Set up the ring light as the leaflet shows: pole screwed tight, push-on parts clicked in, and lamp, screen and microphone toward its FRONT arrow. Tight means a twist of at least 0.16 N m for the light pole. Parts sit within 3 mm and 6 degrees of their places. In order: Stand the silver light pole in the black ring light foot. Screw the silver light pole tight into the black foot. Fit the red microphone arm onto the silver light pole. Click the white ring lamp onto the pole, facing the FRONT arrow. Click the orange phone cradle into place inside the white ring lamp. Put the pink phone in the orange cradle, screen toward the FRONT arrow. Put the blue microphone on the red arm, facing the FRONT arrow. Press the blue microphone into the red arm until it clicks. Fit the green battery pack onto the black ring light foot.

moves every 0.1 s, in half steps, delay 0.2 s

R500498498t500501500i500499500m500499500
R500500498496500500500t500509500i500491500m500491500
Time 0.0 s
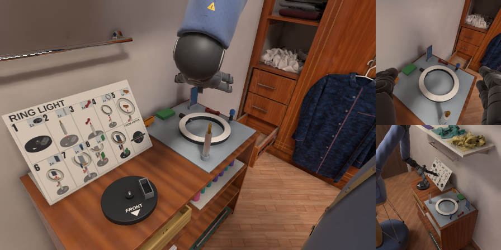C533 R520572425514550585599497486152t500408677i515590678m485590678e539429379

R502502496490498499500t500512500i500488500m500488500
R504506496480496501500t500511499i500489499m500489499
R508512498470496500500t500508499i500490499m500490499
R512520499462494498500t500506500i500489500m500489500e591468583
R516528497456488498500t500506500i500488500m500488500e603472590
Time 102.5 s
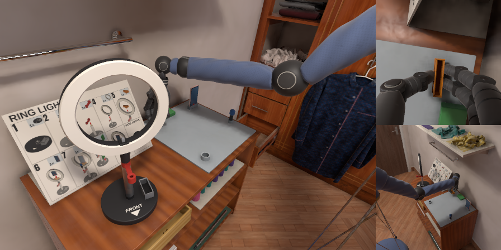C533 R475643468489598482418501557012t500483676i515518678m485517677e593561420

Rt500499500i500501500m500501500
Rt500498500i500502500m500502500
Rt500497500i500503500m500503500
Rt500496500i500504500m500504500
Rt500494500i500504500m500505500
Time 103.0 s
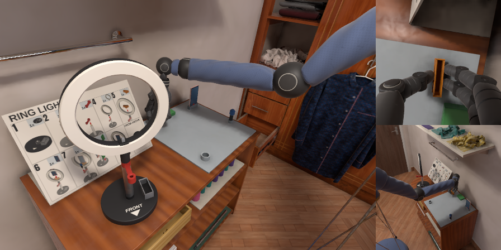C533 R475644468489598482418501557017t500480676i515520678m485519677e593561420

Ri500503500
Ri500502500m500503500
Rt500498501
Rm500501501
hold
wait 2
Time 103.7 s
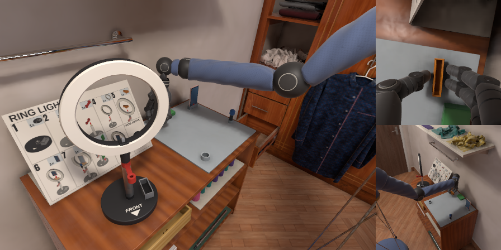C533 R475644468489598482418501557029t500473677i515524678m485525678e593561420

R502490498506500504500
R502480496509500511500
R504470494517498519500
R504460494523496525500t500496500i500504500m500504500
R508462494529482526500t500488500i500513500m500512500
R510470495535468522500t500480500i500520500m500520500
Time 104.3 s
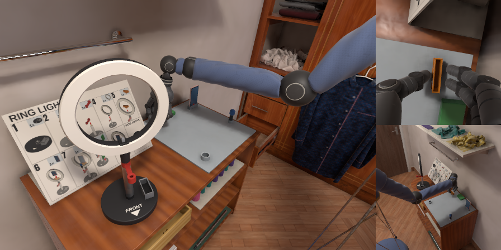C533 R475638468477597493418484555030t500473677i515525678m485526678e604570416

R512480497537458516500t500476500i500525500m500525500
R512486495535452510500t500481500i500520500m500520500
R514486493536450506500m500512499e563496586
R515488491536448504500e559488591
R517490487536448498500
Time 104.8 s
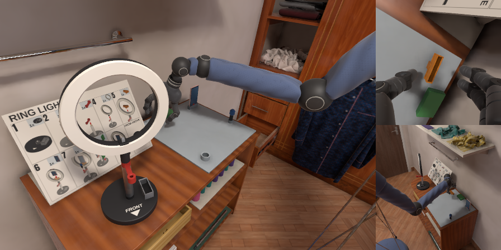C533 R478632467463592513409461512087t500445677i515554678m485554679e625576431

R517490483536450494500
R517488481537450490500
R519488479537450488500
R519484479537452488500
R519482481535452488500
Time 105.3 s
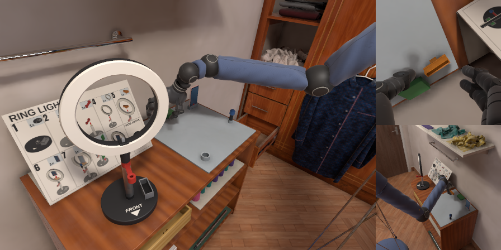C533 R482630462459587526414472457090t500443677i515555678m485555678e635569453

R519482485535452490500
R515490489531454492500
R498514500522466493500
R481536513514480495500
R479538515506490498500
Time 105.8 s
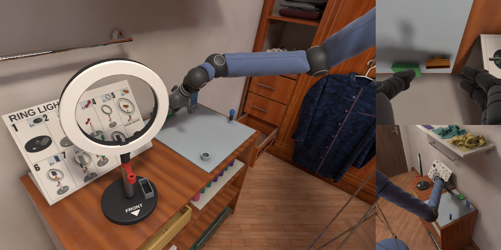C533 R485629460454582534438498422090t500443677i515555678m485555678e637556472

R485524511
R494510504
hold
hold
hold
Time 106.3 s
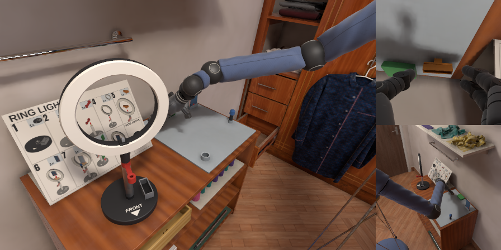C533 R481635463453581534441500419090t500443677i515555678m485555678e633553473

hold
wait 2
R496504502502500500500
R490514507
R485524511
R483528513
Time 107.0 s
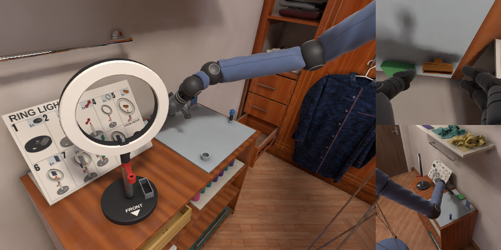C533 R480637464453581535441501419090t500443677i515555678m485555678e632553472

R485524511
R490516507500500502500
R496506504
hold
hold
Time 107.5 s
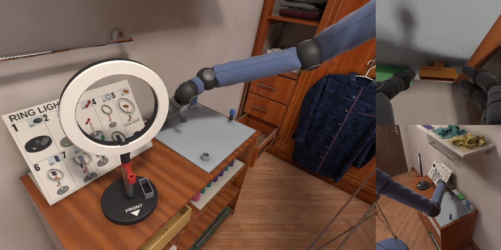C533 R476643467452581535441500419090t500443677i515555678m485555678e629553471

hold
R500498498
R500498496500498500500t500503500i500496500m500495500
R502498496t500511500i500488500m500488500
Ri500488500m500488500
Rt500511499i500490500m500495500
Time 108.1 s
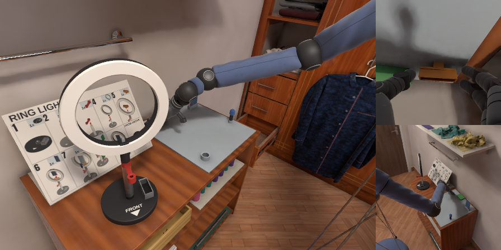C533 R476643466452581534442500419081t500447677i515551678m485551678e629553471

Rm500494500
Rt500517497i500488498m500486498
Rt500527494i500479496m500477496
Rt500529492i500478495m500476495
R500494498t500531492i500476495m500473495
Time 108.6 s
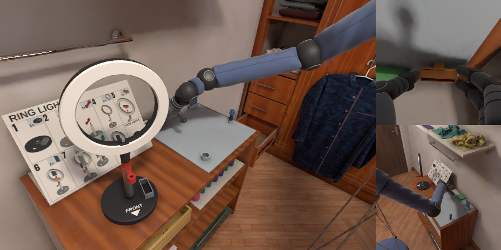C533 R477644466452581534442500419067t500455676i515543678m485545678e629553471

R500490498t500529493i500483497m500472494
R500480498t500526494i500485497m500473494
R502468498t500523495i500486498m500474495
R502460498t500522496i500487498m500477496
R500464496t500520496i500489498
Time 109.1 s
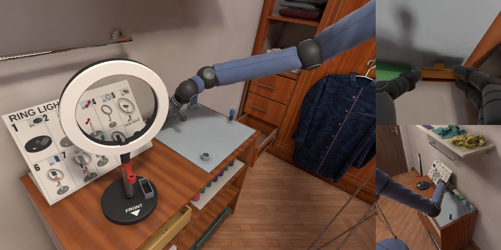C533 R477640466452581534442500419063t500457676i515539677m485546678e629552472

R500474498
R500486498t500519496i500490498m500478496
R500492498t500518496i500491498m500479496
hold
hold
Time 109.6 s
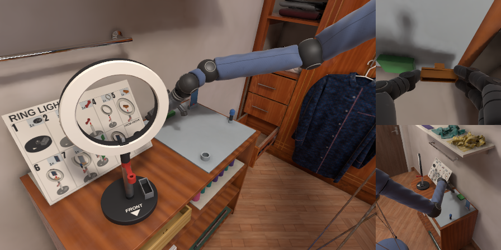C533 R477635466452581534442500419063t500456676i515539678m485546678e630552473

R513492489t500518497
R525486479
R544478466
R561472455
R575466446
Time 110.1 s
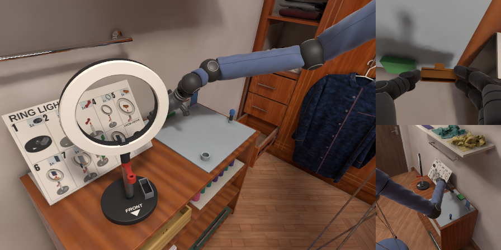C533 R481632462452581534442500419064t500456676i515539677m485546678e634553473

R582464438
R575466442e552506509
R563470451502500500500e542504506
R544478464e530508500
R529488478e520510497
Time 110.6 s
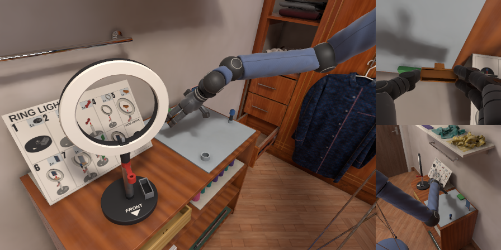C533 R501624448451580535442500418064t500456676i515539677m485546678e649555476

R515492489e508506498
hold
hold
hold
hold
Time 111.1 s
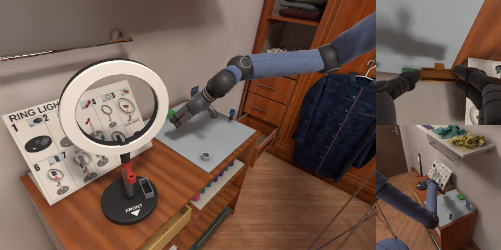C533 R505622446452580535442500419064t500456676i515539677m485546678e652557476

B501504497
B502511493
B504520488
B506528483
B508536478
B509543473
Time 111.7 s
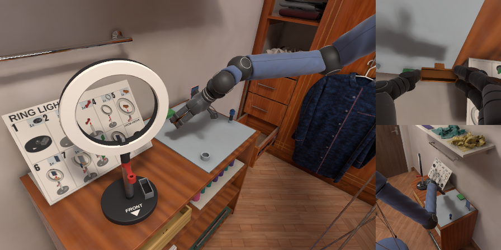C533 R505622445453580536440500420064t500456676i515539677m485546678e652557469

B510549469
B512554466
B514559463
B515564461
B515567459
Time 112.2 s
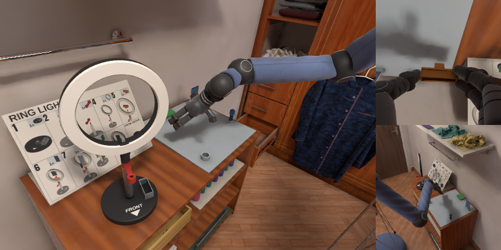C533 R505622441457580541431500427064t500456676i515539677m485546678e654557447

B515568458
B516569457
B516569457
B516568457
B515566459
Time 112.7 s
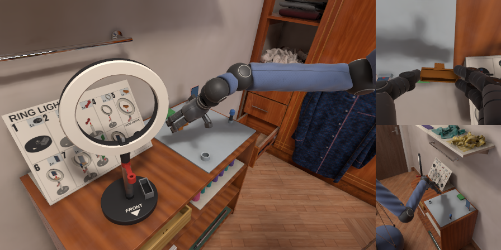C533 R504622435464580547421500439064t500456676i515539677m485546678e653557418

B514563461
B513559463
B512554466
B511548470
B509542474
